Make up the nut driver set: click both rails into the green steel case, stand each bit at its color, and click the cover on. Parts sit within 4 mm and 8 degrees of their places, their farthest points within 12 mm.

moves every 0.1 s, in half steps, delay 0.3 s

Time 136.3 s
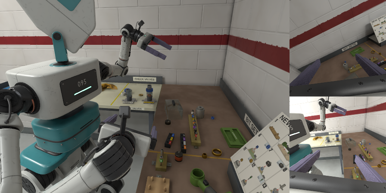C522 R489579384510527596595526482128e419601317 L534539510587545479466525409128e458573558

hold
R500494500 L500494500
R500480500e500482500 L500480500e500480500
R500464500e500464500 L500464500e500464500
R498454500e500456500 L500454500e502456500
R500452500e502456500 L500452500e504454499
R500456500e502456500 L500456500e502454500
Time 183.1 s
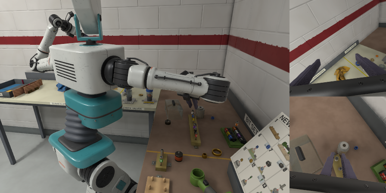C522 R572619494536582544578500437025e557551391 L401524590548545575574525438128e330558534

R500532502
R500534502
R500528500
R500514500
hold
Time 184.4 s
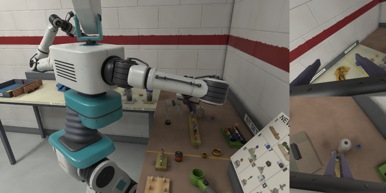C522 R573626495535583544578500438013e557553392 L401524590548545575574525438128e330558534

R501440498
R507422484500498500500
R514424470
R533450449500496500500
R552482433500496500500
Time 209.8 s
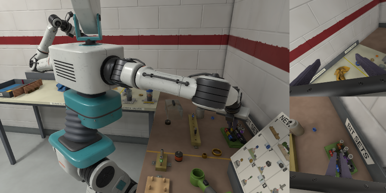C522 R610624445535583543578500437009e542543360 L400524590548545575575524438128e330558534

R498500500499498502508
R498500500499500502500
hold
hold
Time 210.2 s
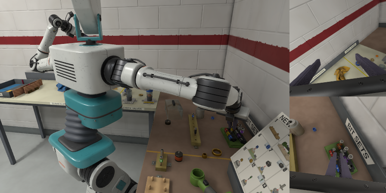C522 R610624445534583543578500438009e542543360 L401524590548545575574525438128e331558534

hold
hold
hold
R500468502
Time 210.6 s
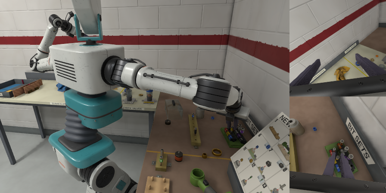C522 R610624445534584543578500438017e542543360 L401524590548545575574525438128e331558534

R494442501500500500504
R461448499
R424468499e469482464
R407484499e465484463
R402496500e466486469
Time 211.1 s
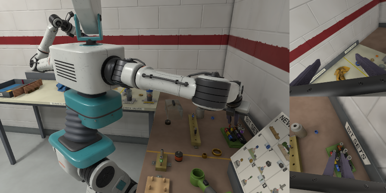C522 R606615445534584543578500438017e540540357 L401524590548545575574525438128e331558534

R399502499
R399506499
R403510500
R414512499
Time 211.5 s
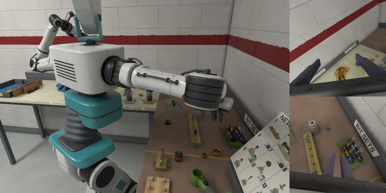C522 R584613445534584543578500438017e532536350 L401524590548545575574525438128e331558534

R432524499
R451530501
R474520502
hold
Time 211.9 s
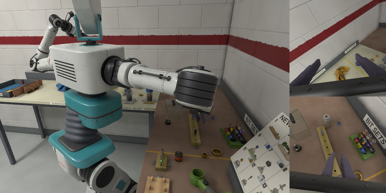C522 R566616444534584542578500438021e527534347 L401524590548545575575525438128e331558534

hold
hold
R501518498499500502500
R503536497
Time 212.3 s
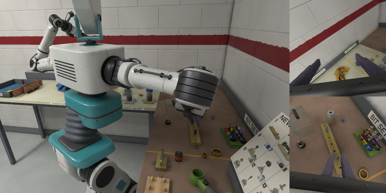C522 R562619445534584543578500438021e528534347 L401524590548545575574525438128e331558534

R506536499
R504528499
hold
R500504498
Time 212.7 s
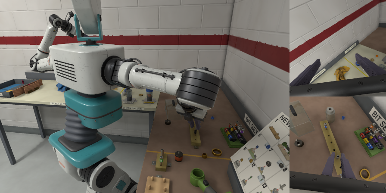C522 R563625444533585542578501438021e530535349 L401524590548545575574525438128e331558534

hold
R500500500500500500478
hold
hold
hold
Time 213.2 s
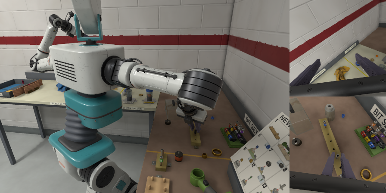C522 R563627444533585542578500438021e531536349 L401524590548545575574525438128e331558534

hold
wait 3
R500468500
R506438499
R533436490500502500500
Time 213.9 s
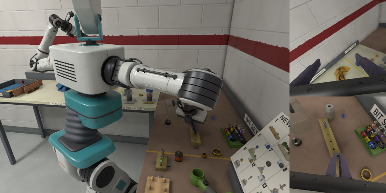C522 R563627444533585542578500438009e531536349 L401524590548545575574525438128e331558534

R566450483500504500500e483498488
R590472479500504500500
R599492477500504500500
R603500476500504500500
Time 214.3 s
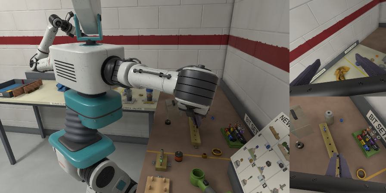C522 R566616443533585542578500437009e527533347 L401524590548545575575525438128e331558534

R603500474500504498500
R603502474500506498500
R601506475
R594508478500504498500
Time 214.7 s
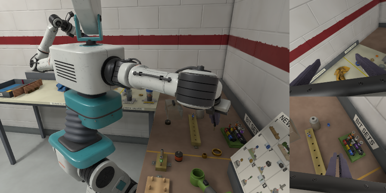C522 R590613438534585541576501435009e530535349 L401524590548545575574525438128e331558534

R582512481500504498500
R558522485500504498500
R535528490
R515520494498502499500
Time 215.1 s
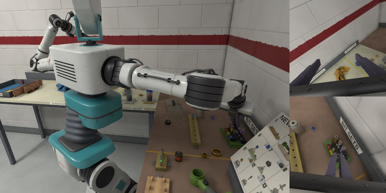C522 R612614433535585540574501432009e537539355 L401524590548545575574525438128e331558534

hold
hold
hold
R500502498502500500500
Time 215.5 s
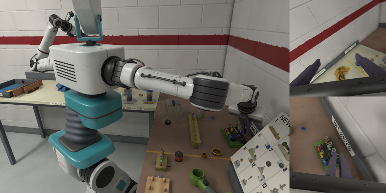C522 R618619431536585539573500431009e539541357 L401524590548545575574525438128e331558534

R501508498
R501516498
R500522500
R500524500
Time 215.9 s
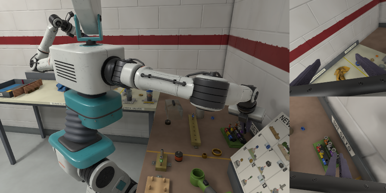C522 R618619430537584539572500431009e539541357 L401524590548545575574525438128e331558534

R498528500
R498530499
R498530499
R497524497
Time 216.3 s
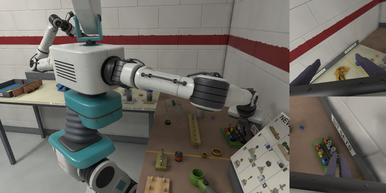C522 R619623430537584539572500431009e540541358 L401524590548545575574525438128e331558534

hold
hold
R498514499
R500504500497500503510
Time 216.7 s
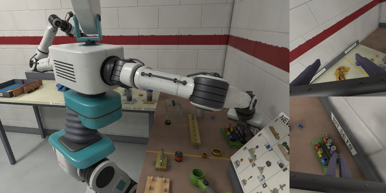C522 R618625430538583540572500431009e540541358 L400524590548545575575524438128e331558534

R500502500497500503508
hold
R500500500500500500500
hold
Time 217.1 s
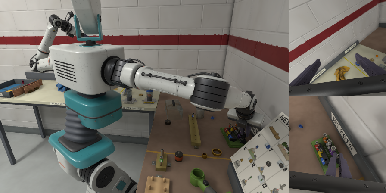C522 R619625431537584539572500431009e540542358 L401524590548545575574525438128e331558534

hold
hold
hold
hold
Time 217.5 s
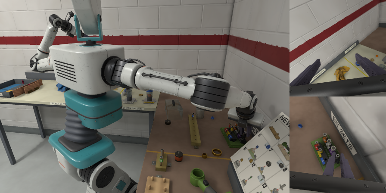C522 R619625430537584539572500431017e540542358 L401524590548545575574525438128e331558534

R497470505
R490442510500498500500
R469448534
R448468559500498500500
R439484572502496500500
R435496575502496500505
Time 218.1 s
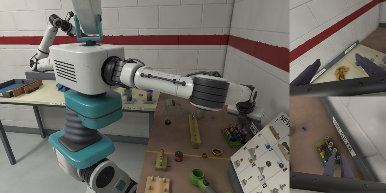C522 R615616434537584539573500432017e539540356 L401524590548545575575525438128e331558534

R434500577500496500500
R432500577500496500500
R431500575
R433502575502496500500
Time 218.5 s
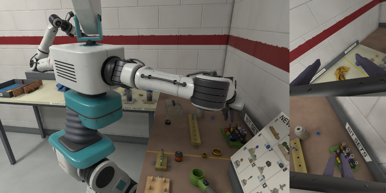C522 R601614450536584541575500434017e541541359 L401524590548545575575525438128e331558534

R434504577e530518542
R434506577e534514550
R437508572500496500500e531518554
R442512567
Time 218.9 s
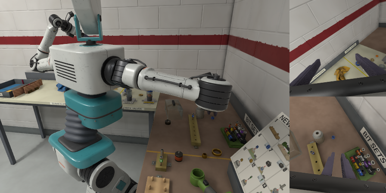C522 R586614467536583542576500435022e547546367 L401524590548545575574525438128e331558534

R451520552502498501500
R466522539502498500500
R482516521
hold
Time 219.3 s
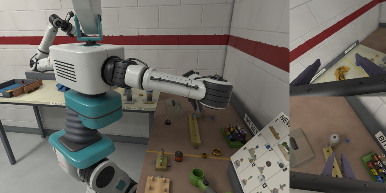C522 R573617482535583543578500437022e553550379 L401524590548545575574525438128e331558534

hold
hold
hold
R500516500500498502500
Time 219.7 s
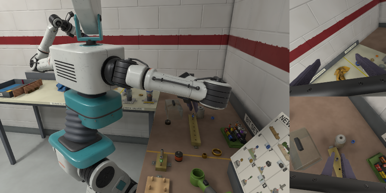C522 R571619485535583543578500437022e554552381 L401524590548545575574525438128e331558534

R500532500
R500532500
R500526500
R500514500
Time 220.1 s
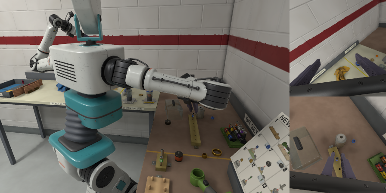C522 R571622485534583544578501438022e554552381 L401524590548545575574525438128e331558534

hold
hold
R500500500498500500477
hold
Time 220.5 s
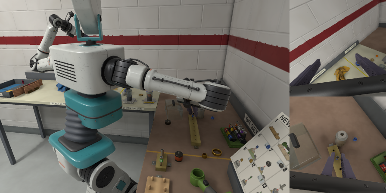C522 R571626485534583544578501438022e554554382 L401524590548545575574525438128e331558534

hold
hold
hold
hold
hold
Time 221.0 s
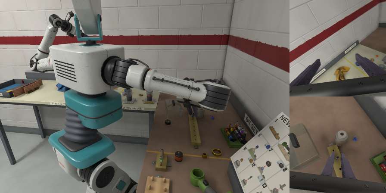C522 R571626485534584543578500438011e554554382 L401524590548545575574525438128e331558534

hold
R500470500
R501442496
R506436472
R517446449
R533468431
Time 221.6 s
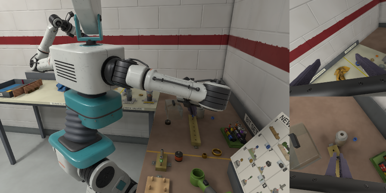C522 R571622485534584543578501438010e554552381 L401524590548545575574525438128e331558534

R547490421
R555500419
R560502421
R562502424
